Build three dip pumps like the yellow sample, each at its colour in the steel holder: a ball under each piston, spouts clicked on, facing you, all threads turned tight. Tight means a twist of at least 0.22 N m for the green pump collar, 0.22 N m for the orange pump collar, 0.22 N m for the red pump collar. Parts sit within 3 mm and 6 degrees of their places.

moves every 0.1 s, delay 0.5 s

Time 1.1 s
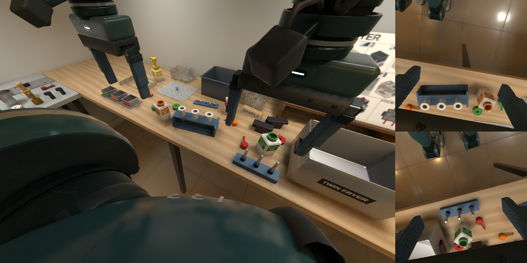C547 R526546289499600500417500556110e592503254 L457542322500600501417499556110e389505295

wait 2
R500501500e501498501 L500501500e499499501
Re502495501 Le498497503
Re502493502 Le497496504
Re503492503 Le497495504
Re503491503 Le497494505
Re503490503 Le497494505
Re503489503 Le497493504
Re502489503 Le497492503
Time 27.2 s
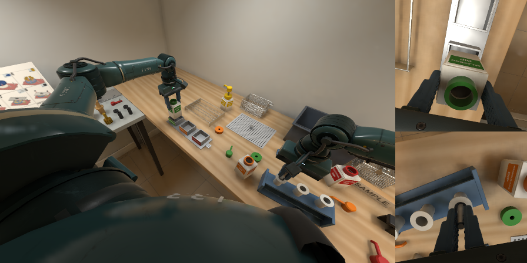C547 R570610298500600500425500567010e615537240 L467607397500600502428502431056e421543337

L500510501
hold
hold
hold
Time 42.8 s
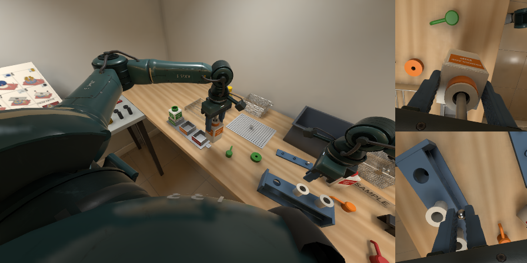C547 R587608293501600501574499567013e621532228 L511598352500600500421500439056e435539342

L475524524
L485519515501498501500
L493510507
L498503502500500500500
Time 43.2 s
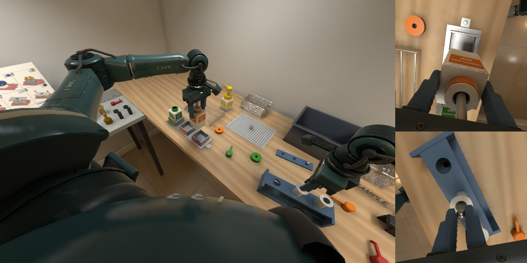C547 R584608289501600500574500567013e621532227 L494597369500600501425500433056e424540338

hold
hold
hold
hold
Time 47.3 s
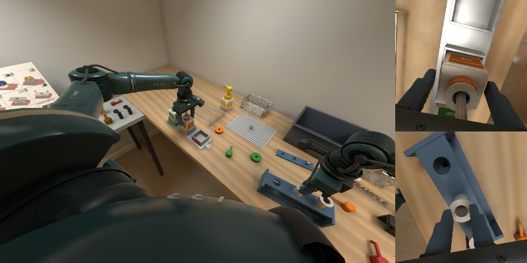C547 R585611286501600500574500567024e622534222 L485615379500600500428500431070e423546337

R527505455499499500500 L544528499500484500500
R528504455 L543538499500484500500
R528503454500499500500 L541542499500484500500
R527503454 L539543499500485500500
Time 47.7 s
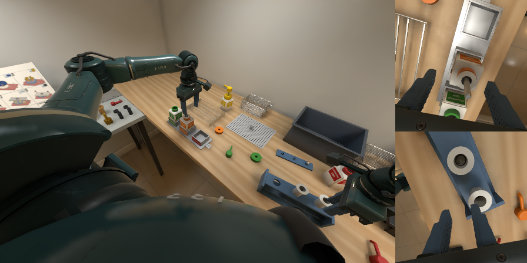C547 R596609269500600500574500568028e625535199 L494600379500600501436501423070e431541341

R527502454 L537542499501487500500
R527502456500499500500 L529534499501489500500
R526502458e472512462 L520524500501492499500
R521501466e478510473 L510512501
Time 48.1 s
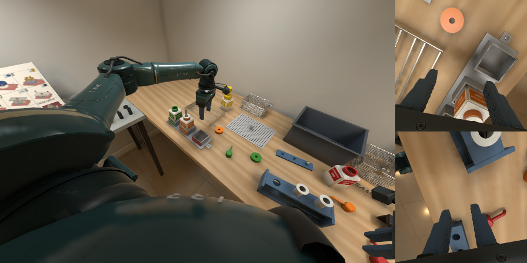C547 R608611249500600500573500569028e620539173 L512612378499600501457500410066e449548343

R514500477e485506483
R507500489e493503493 L500500501500500500500
R502500497
hold
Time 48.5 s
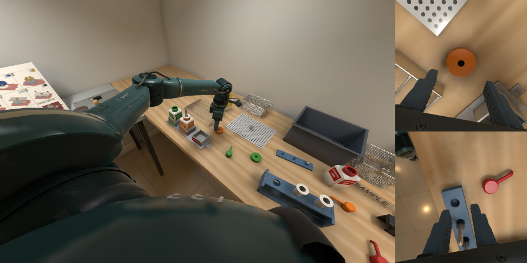C547 R619612228499600500572500570028e608544153 L527628377499600500475500403066e464556341

hold
R500502497499500500500 L500507499
R501506495 L500513499
R501513497 L500514499
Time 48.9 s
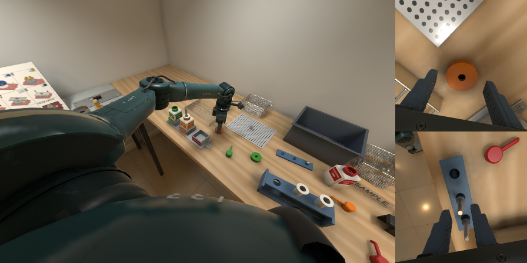C547 R625612220500600500571500570028e604546148 L528630378500600501477501403066e465556341

R501519500 L500511500
R501522500 L500507500
R500521500 L500502500
R500513500
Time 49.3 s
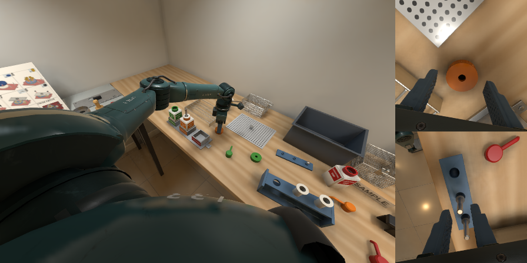C547 R625613219500600499571501570028e603546148 L528632377500600501476501403066e466557341

R500504500
hold
hold
R500500500500500500480 L500500500500500500477
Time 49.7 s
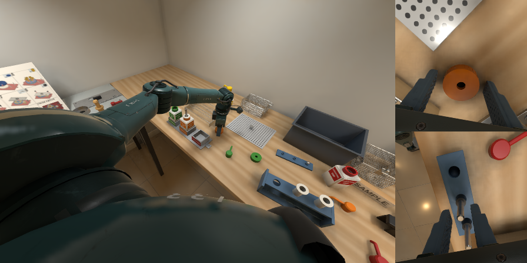C547 R625621218500600499571501570028e605544150 L528636377500600501476501403066e467559340

hold
hold
hold
hold
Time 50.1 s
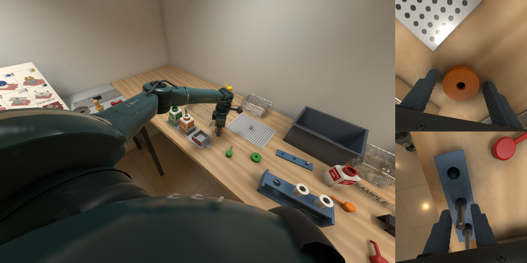C547 R625623218500600499571501570028e605544150 L528636377500600501476501403066e467559340

hold
L500500500500500500495
hold
hold
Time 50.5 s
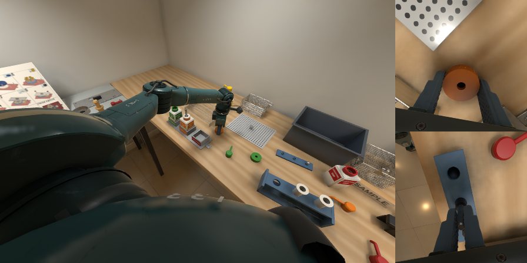C547 R625623218500600499571501570010e605544150 L528636377500600501476501403046e466559340

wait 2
R500484500 L492485500500493500500
R499467501 L483469501500485500500
R495456506e497504498 L473457501500476500500
R491454514e504503504 L467454501500470500500
R485457525 L462453502499466500500e457473502
R479465534 L460454501499463500500e459475499
R475476542 L458456501499462501500
R472486547 L457459501499461501500
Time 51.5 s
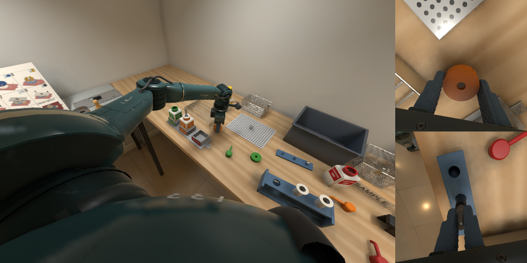C547 R625614219500600499572501570010e604545149 L523627377500600501492501400046e457553342

R471491548 L458467502499461500500
R471492548e522479554 L461477501499463500500
R472491548e517478557 L468493501499471500500
R472491548e511478559 L478506501500479500500
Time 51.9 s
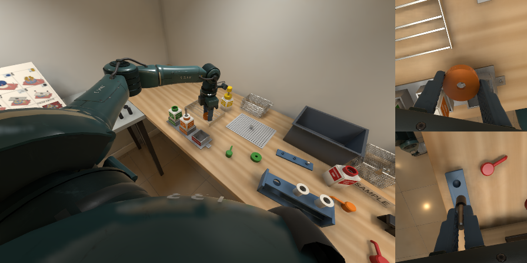C547 R617596231500600499572501570010e613541159 L507606378500600502544502410046e438542342

R472492549e506482560 L488509501500489501500
R472494549
R472500548 L500500500500500500500
R474507545
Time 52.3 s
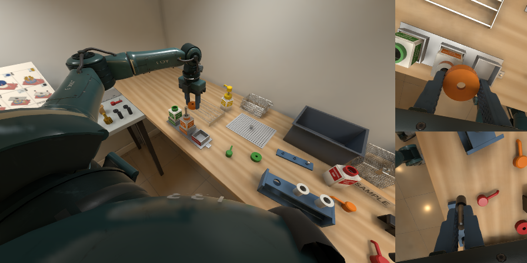C547 R605592253500600499572501570010e623533183 L489594379500600501585501447046e424539338

R480510535
R487511523
R494507511
hold
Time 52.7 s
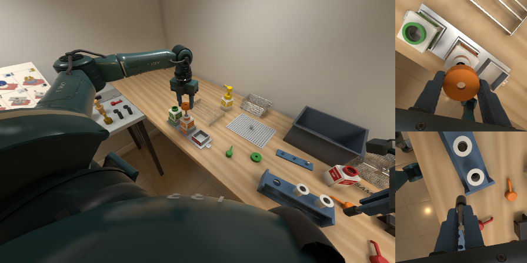C547 R592589275500600499572501570010e624526210 L484597379499600501592501460046e422540337

R500500500
hold
R500502500 L500501500
R501509500 L499507500
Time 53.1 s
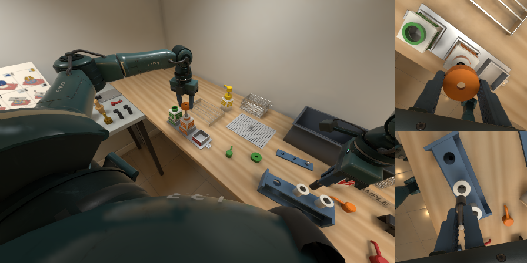C547 R584594288500600499572501570010e621527224 L484597379500600501592501460046e422540337

R501516500 L498513500
R500515501 L498513500
R500511501 L500510500
R500509500 L500505500
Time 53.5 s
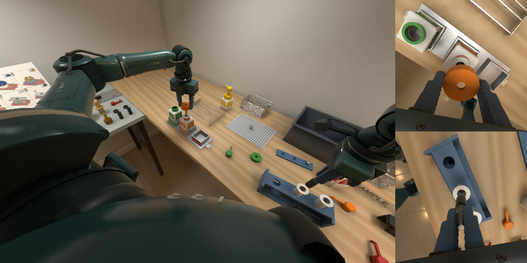C547 R584594289500600500572500570010e621527224 L485597379500600501591501460046e422540337

R500509500e500501501
R500512501e500503502
R500516501e500507503
R500519500e499507504
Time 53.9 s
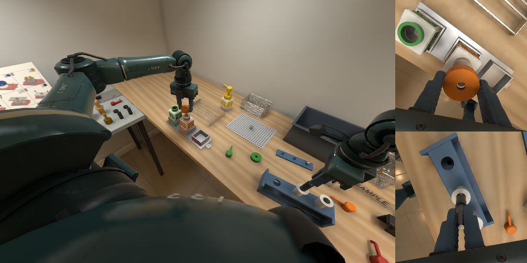C547 R584600289500600500571501570010e621530225 L484602379500600501591501460046e421541337

R500518500
R500510500
hold
hold
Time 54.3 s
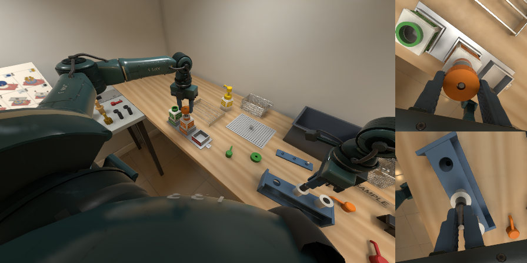C547 R584606289500600500571500570010e621532226 L484602379500600501591501460046e421542337

hold
R500500500500500500513
hold
hold
